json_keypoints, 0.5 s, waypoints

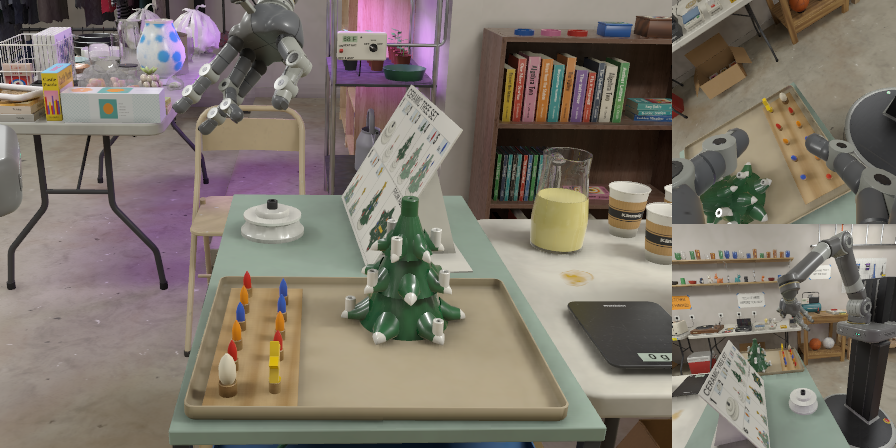R 498 -120 331, -38 -65 -66, -62 70 -34, 56, tips 0 -47 176, 30 123 158, 0 32 178, -30 123 158. Base. Camera 193 -1164 555, 36 86 -36, 93 -38 2
{"arm": {"points": [542.8, -42.1, 409.7, 521.2, -146.8, 343.3, 474.0, -93.5, 317.7], "thumb": [0.0, -47.2, 176.2], "index": [30.3, 123.5, 158.2], "middle": [0.0, 31.7, 178.1], "ring": [-30.3, 123.5, 158.2]}, "base": [0.0, 0.0, 0.000]}

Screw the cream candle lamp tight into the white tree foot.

{"arm": {"points": [541.9, -108.6, 410.8, 492.6, -178.4, 323.8, 479.1, -138.4, 310.6], "thumb": [0.0, -26.6, 173.3], "index": [30.3, 121.5, 159.2], "middle": [0.0, 10.1, 172.0], "ring": [-30.3, 121.5, 159.2]}, "base": [0.1, 0.0, 0.000]}
